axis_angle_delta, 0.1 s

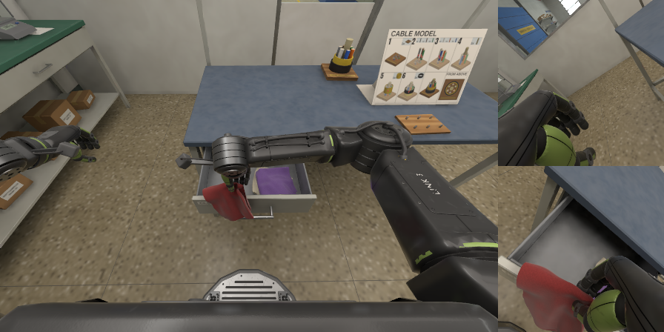R 385 52 831, -24 -1 -97, 97 0 -24, 0, tips 16 45 121, 21 60 125, 4 60 124, -12 58 122, -27 58 109. L 455 457 918, 30 5 -95, -94 -16 -30, 25, tips 15 -27 124, 21 -67 125, 4 -67 125, -13 -68 121, -27 -70 109. Base. Head 0 52. Camera 97 3 1312, 62 0 -79, 0 -100 0

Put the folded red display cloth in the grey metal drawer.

right position: 1.4 0.0 -0.6; rotation: 0.27 0.96 0.00 1.6; thumb: 0.1 1.2 -0.5; index: -0.1 -1.0 -0.3; middle: 0.0 -0.3 -0.1; ring: 0.0 -0.1 0.0; little: 0.0 0.0 0.0
left position: 0.0 0.0 0.0; thumb: 0.0 0.0 0.0; middle: 0.0 0.0 0.0; ring: 0.0 0.1 0.0; little: 0.0 -0.1 0.0
base: 0.0 0.0 0.0
head: 0.0 -0.1
